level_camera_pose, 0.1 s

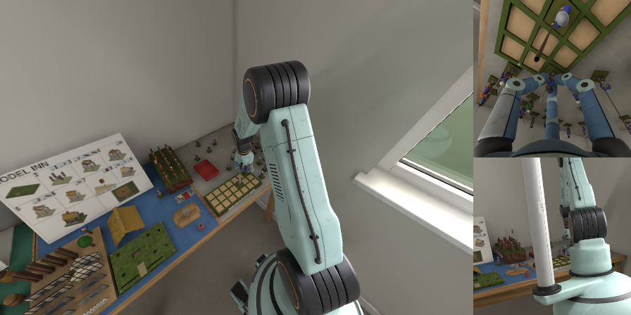R 47 648 542, 9 99 10, -70 0 71, 6, tips 0 -13 147, 9 6 146, -8 5 147. Base. Head -41 46. Camera 698, 0 72 70, 100 0 0
R512662385509599510430500571006t500500500i500500500m500500500 B500500500 E500500

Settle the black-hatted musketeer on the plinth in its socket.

R512662385509599510430500571012t500496500i504502500m496502500
